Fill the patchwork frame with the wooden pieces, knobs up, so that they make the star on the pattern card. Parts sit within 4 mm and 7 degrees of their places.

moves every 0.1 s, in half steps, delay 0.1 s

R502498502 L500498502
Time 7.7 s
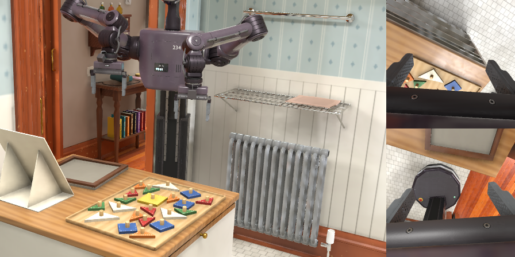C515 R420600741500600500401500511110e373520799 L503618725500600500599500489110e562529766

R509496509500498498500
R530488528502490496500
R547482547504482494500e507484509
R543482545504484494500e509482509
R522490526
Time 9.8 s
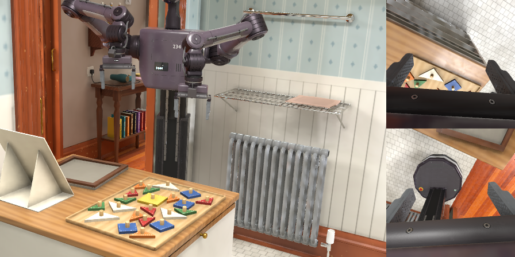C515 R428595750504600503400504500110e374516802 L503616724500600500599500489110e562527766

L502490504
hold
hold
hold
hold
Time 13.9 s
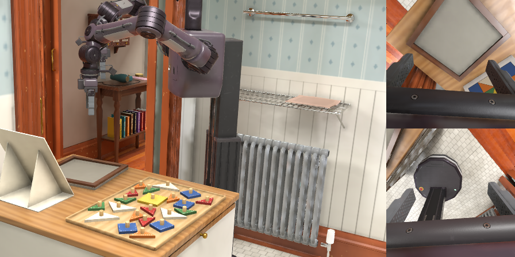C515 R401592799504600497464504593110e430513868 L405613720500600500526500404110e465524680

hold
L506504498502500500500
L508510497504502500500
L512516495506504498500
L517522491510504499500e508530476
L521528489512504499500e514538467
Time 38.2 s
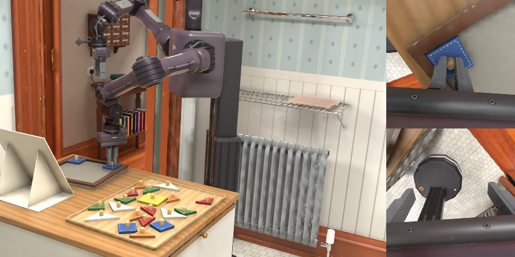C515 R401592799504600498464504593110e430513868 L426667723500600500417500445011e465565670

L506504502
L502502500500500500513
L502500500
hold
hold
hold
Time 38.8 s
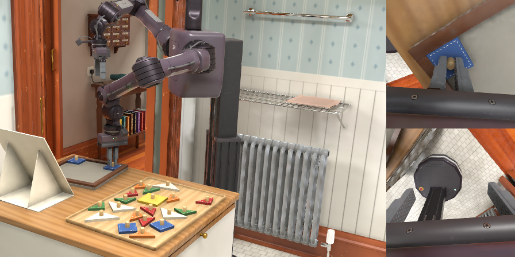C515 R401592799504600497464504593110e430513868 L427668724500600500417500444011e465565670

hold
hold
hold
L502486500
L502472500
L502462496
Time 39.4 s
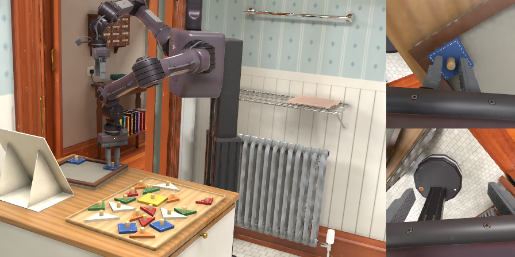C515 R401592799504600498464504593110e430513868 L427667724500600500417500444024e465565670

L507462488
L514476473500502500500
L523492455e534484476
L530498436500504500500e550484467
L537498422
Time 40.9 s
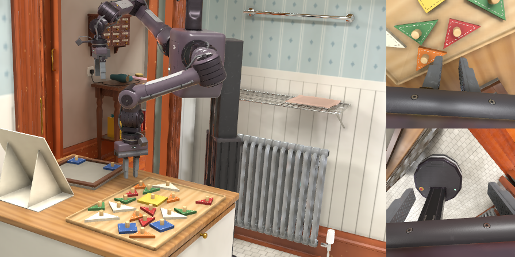C515 R401592799504600498464504593110e430513868 L451660670500600500412500453024e517559654

L544498407500504500500
L542498407498504500500
L542498407498506500500
L542496407
L544496409498504500500
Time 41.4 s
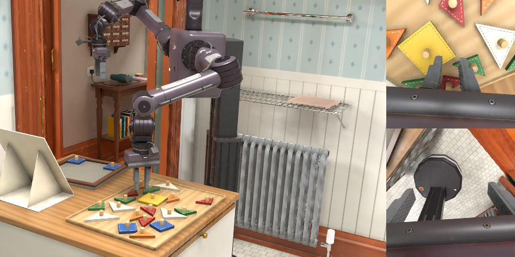C515 R402592799504600498464504593110e430513868 L464660641500600500409500458024e530560656

L544498409500506500500
L542498407500506500500
L542498409498504500500
L540502416498504500500
L533506426498504500500
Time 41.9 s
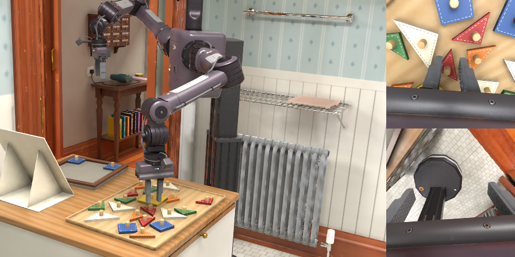C515 R401592799504600498464504593110e430513868 L476660615500600501408500462024e530560656

L528510444498504500500
L521512459
L514510475
L509506487
L504502496
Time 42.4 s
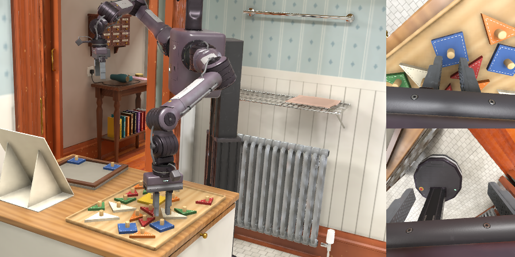C515 R401592799504600498464504593110e430513868 L483663600500600500407500464024e523561655

hold
hold
hold
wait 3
L500496506
hold
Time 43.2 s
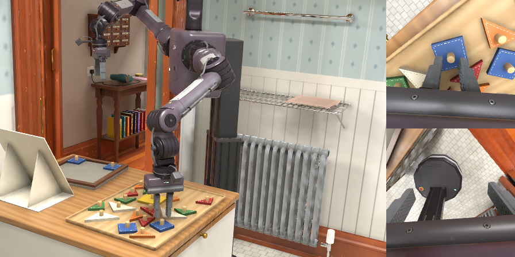C515 R401592799504600498464504593110e430513868 L483664600500600500407500464024e522561654

hold
L502498502
hold
L502504502
L502516502
L502522502
L502520502
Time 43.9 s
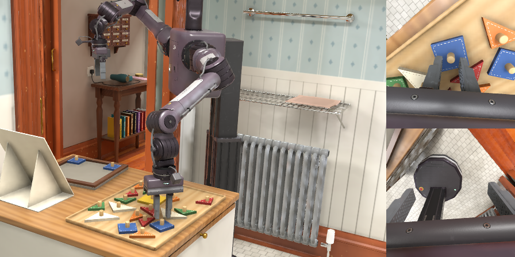C515 R401592799504600498464504593110e430513868 L483665600500600500407500464024e521561654

L500514502
L500508502
L502502502
hold
L502496502500500500476
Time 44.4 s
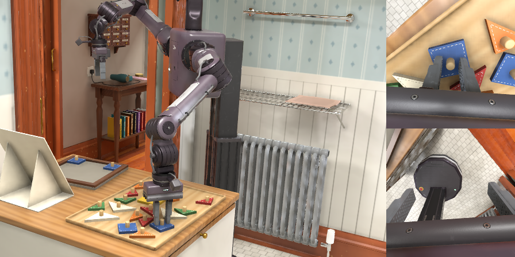C515 R401592799504600498464504593110e430513868 L483669600500600500407500464024e519562654

hold
hold
L502498504
hold
hold
hold
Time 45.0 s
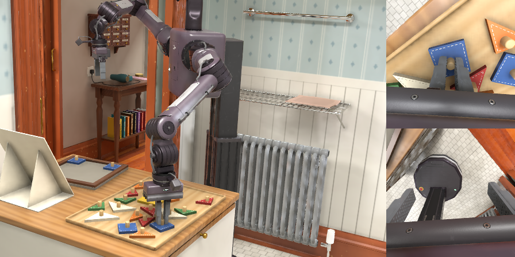C515 R401592799504600498464504593110e430513868 L483669600500600500407500464011e519562654

hold
L502482502
L500466504
L497452508
L493448514
L482458525500496500500
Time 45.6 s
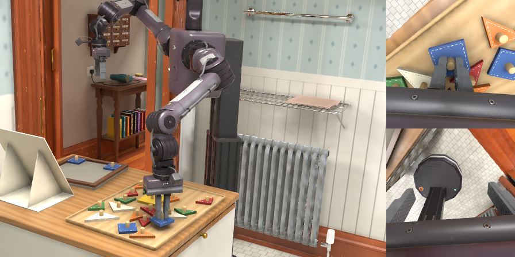C515 R401592799504600498464504593110e430513868 L483663600500600500407500464011e523561655

L471474540500494500500
L458488555500492500500
L447496567500488500500
L441498576500488500500
L438498582500488500500
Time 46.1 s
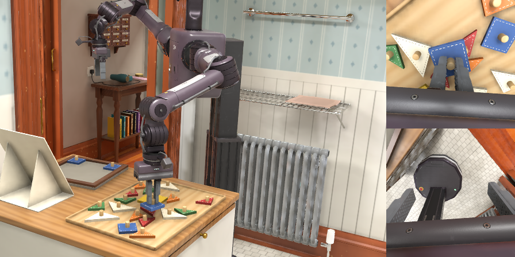C515 R401592799504600498464504593110e430513868 L475657610500600499409500459011e526560655

L438500582502486500500
L438500582502486502500
L438498582500488500500
L436498582500488500500
L436498582500488500500e446498496
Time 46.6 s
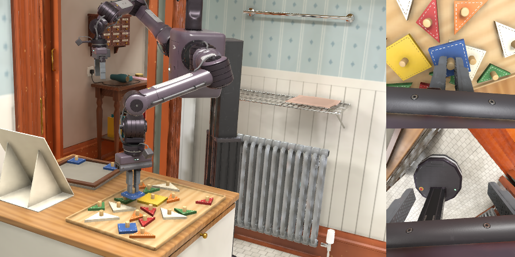C515 R401592799504600498464504593110e430513868 L457658631500600500415500448011e520560654

L438500582500486500500e444498498
L436498582500486502500e438500500
L438498580500488500500e432500503
L438498580502488500500
L436498582502486500500
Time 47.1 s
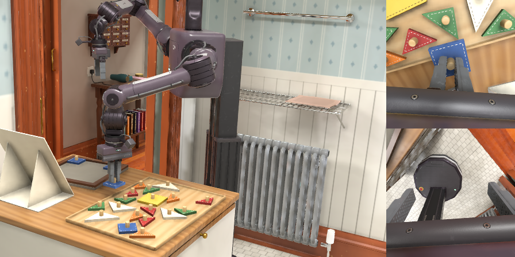C515 R401592799504600498464504593110e430513868 L437658655500600499422500437011e505560654

L438498582500486500500
L438498582500488502500
L443502574500488502500
L450504565500490500500
L460504551500492500500
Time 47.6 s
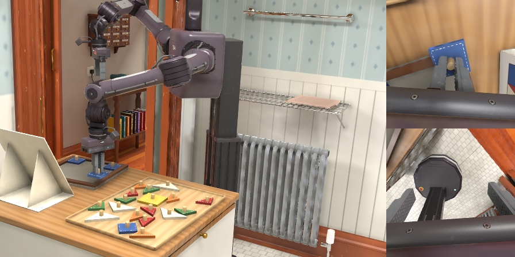C515 R401592799504600498464504593110e430513868 L420658676500600500431500428011e486562658

L473504538500494502500
L484504525500496502500
L491504513
hold
hold
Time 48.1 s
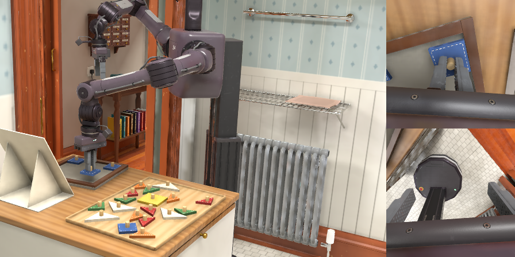C515 R401592799504600498464504593110e430513868 L412660685500600500434500424011e477564662

L502498502
hold
L502500502
L502510502
L502522500
L502524500
L502520500e487502507
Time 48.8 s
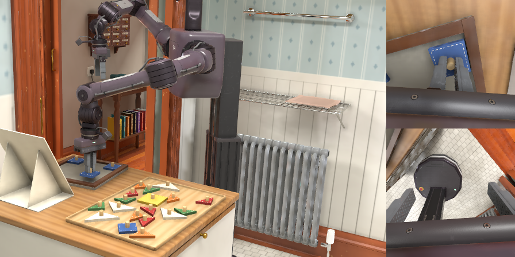C515 R401592799504600498464504593110e430513868 L412663686500600500434500425011e476565663

L502516500
L502510500
L504508500
L504506498
L504504498
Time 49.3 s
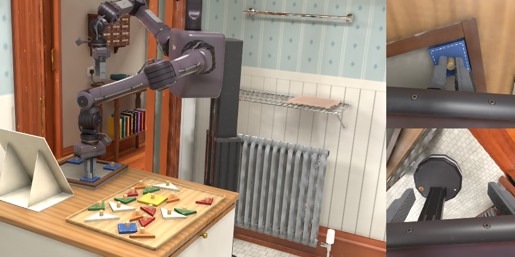C515 R401592799504600498464504593110e430513868 L412667685500600500434500424011e475566663

L504502498500498500513
hold
hold
hold
hold
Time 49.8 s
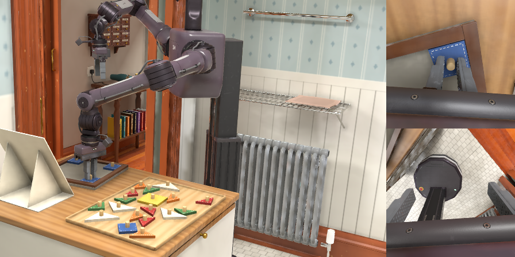C515 R401592799504600498464504593110e430513868 L412668685500600500435500424018e476566663

hold
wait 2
L500484502
L502470502
L504462496
L509462489498502500500
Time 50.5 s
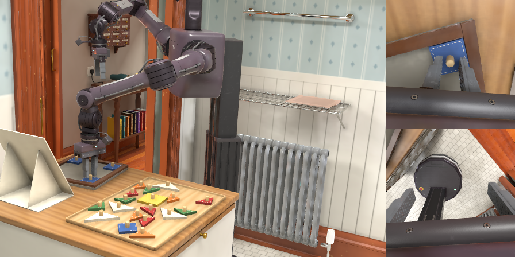C515 R401592799504600498464504593110e430513868 L412665685499600500435500424024e476565663

L514472475
L523490457500504498500
L532498438500506498500
L539498422498506498500
L544498415498506498500
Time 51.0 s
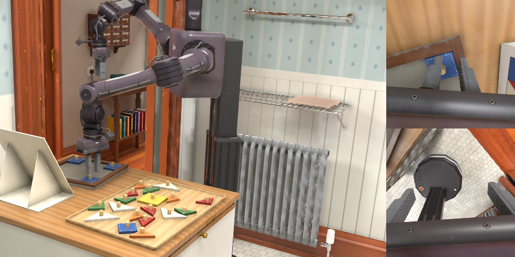C515 R401592799504600498464504593110e430513868 L417660675500600499433500426024e483562659

L546498409498506498500
L548498407496506498500e537492488
L548498407496506498500e529490490
L546496409496506498500
L546496409498506498500
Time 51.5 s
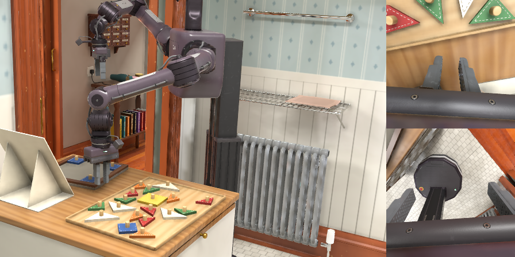C515 R402592799504600498464504593110e430513868 L428660653502600497429500430024e495560655

L546496407498506498500
L548498407496506498500
L548498407496508498500
L548496409496508498500
L546496409496506498500e486496501
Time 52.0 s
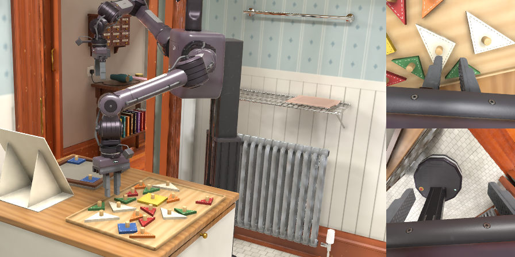C515 R401592799504600498464504593110e430513868 L441660626504600495425500434024e502561654

L546498409496506498500
L540500416496506500500
L537506428496504500500
L530508444498504498500
L523510459498504498500
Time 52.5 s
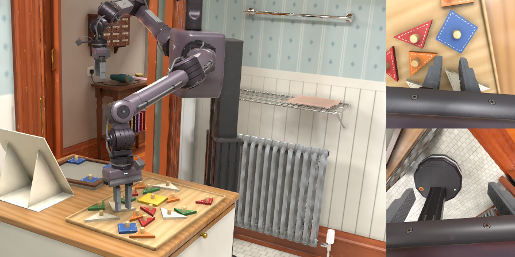C515 R401592799504600498464504593110e430513868 L453660601505600493421500439024e498562655

L514510477
L511506489
L504502496
hold
hold
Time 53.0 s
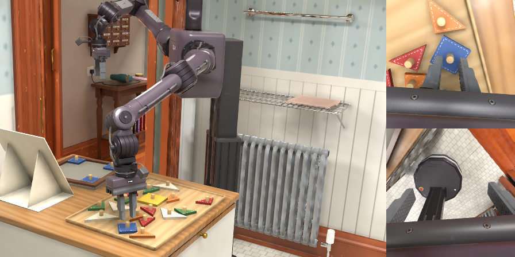C515 R401592799504600498464504593110e430513868 L458663592506599492419500441024e492566657

hold
hold
L504496504
L504496506
hold
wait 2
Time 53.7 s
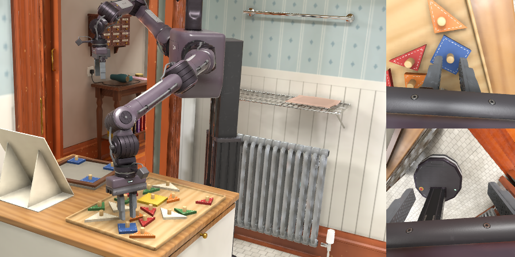C515 R401592799504600498464504593110e430513868 L458663593506599492419500441024e492565657

L504510504
L502522504
L502522504
L502516504
L504510504
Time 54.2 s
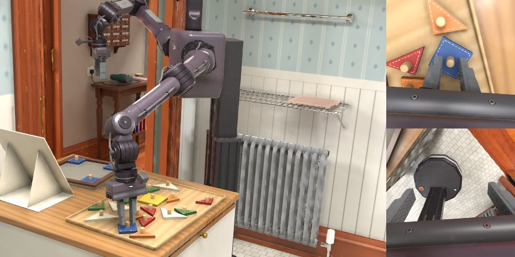C515 R401592799504600498464504593110e430513868 L458668593506599492420500441024e490568657

L502504504
hold
hold
L502498504500500500476
hold
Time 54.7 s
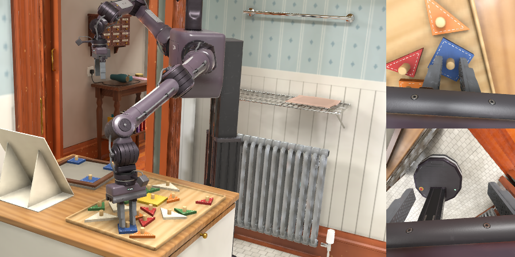C515 R401592799504600498464504593110e430513868 L458669593506599492420500441024e489569658

hold
L504496504
hold
hold
hold
hold
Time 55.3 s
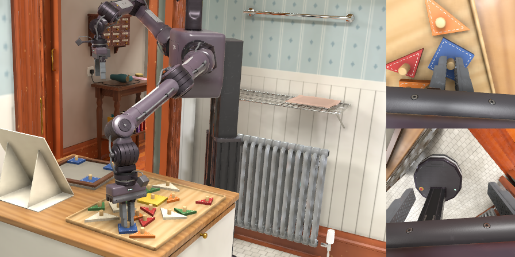C515 R401592799504600498464504593110e430513868 L458669593506599492420500441011e489569658

L502482504
L502464506
L501452510
L499448520500502500500
L489456537500504500500
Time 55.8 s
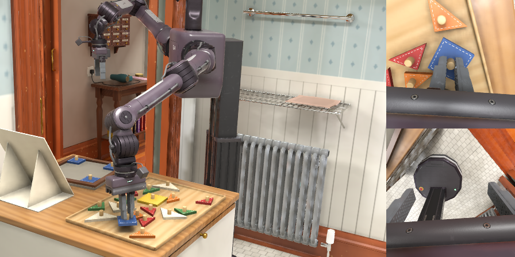C515 R401592799504600498464504593110e430513868 L457663593506599492419500441011e493565656

L478472555500506500500
L469486574500508500500
L462496590500510500500
L459498597500512500500
L455498601500512500500e496492500
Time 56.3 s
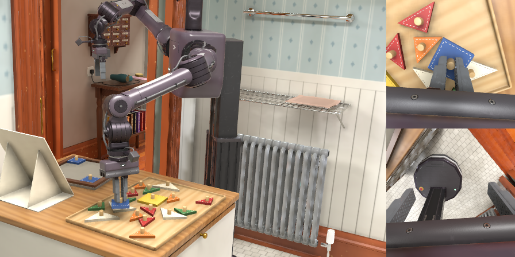C515 R401592799504600498464504593110e430513868 L450657609506599491416500446011e503560654

L453498599502512500500e482492503
L453498595502512500500e474496504
L454500591500512500500
L452500589500512500500
L450498585500514500500
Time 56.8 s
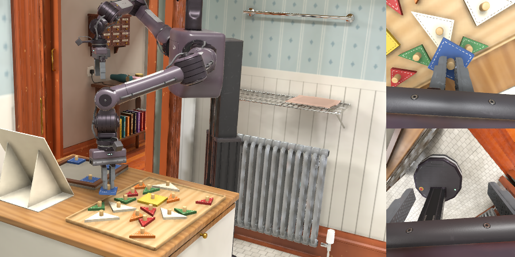C515 R401592799504600498464504593110e430513868 L435657637504599490410500457011e500558655

L448498583500514500500
L446498581502512500500
L445498578502512500500e433498519
L441498574500512500500
L439498572500512500500
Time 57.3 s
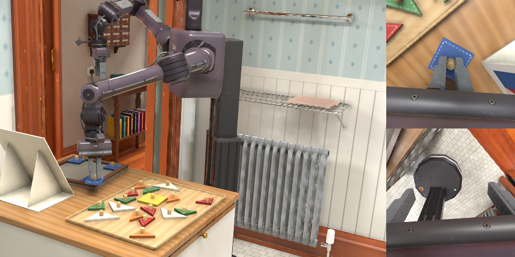C515 R401592799504600498464504593110e430513868 L420657659504599490405500469011e487559658

L437498574500512500500
L433498572500514502500
L429498571500514502500
L425500571500512500500
L421498571500512500500
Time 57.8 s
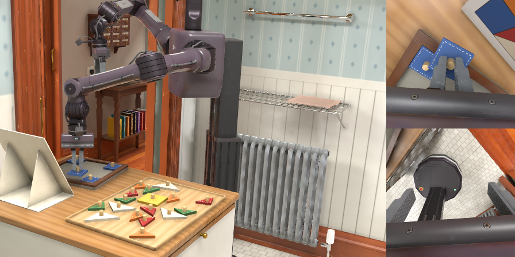C515 R401592799504600498464504593110e430513868 L401658678502599490402500481011e468560668

L419498571500512502500
L425500565500512502500e426506585
L434504560500510502500
L445504546498508502500
L462506533498506500500
